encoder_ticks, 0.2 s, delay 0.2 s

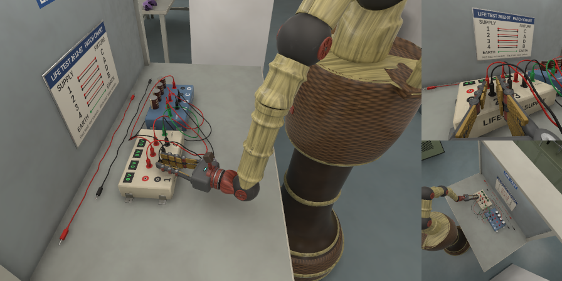R joints -36 58 73 37 -114 81 -11, 646 137 89, 87 -49 -7, -49 -87 1, 22. Torso joints 416. Base. Camera 550 733 730, -7 -73 -68, -100 9 0
1639,2707,2881,2467,756,2971,1921,22,416,0,0,2048

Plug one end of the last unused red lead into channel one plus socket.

1571,2640,2912,2518,842,2978,1938,22,416,0,0,2048
